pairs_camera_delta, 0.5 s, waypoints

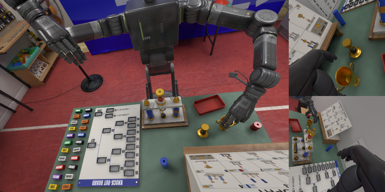R -264 -160 515, 18 57 80, 75 44 -49, 96, tips 15 -12 123, 21 106 124, 4 106 125, -13 107 122, -28 104 102. L 418 103 662, 17 59 79, 70 -64 33, 96, tips 15 12 123, 23 -106 124, 6 -107 125, -10 -40 66, -21 -39 60. Base. Camera 1641, -18 -58 -80

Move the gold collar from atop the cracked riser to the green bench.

R: position x=+0 y=+0 z=+0 rotation rx=+0.0 ry=+0.1 rz=+0.0 | L: position x=-108 y=-18 z=-29 grip=-18 thumb thumb_x=+0 thumb_y=-13 thumb_z=+2 index index_x=+0 index_y=+13 index_z=+2 middle middle_x=+0 middle_y=+14 middle_z=+0 ring ring_x=+0 ring_y=+0 ring_z=-1 little little_x=+0 little_y=+0 little_z=+0 | base forward=+0 left=+0 turn_left=+0.0
